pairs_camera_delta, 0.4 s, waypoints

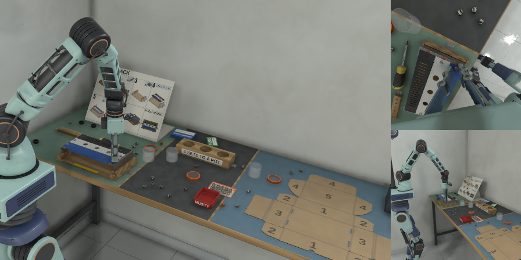R -324 102 1659, -9 89 45, 26 46 -85, 17. Base. Camera 962, 9 -89 -45

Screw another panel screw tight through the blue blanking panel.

position x=+0 y=+0 z=+0 rotation rx=+4.4 ry=-43.8 rz=-22.4 | base forward=+0 left=+0 turn_left=+0.0
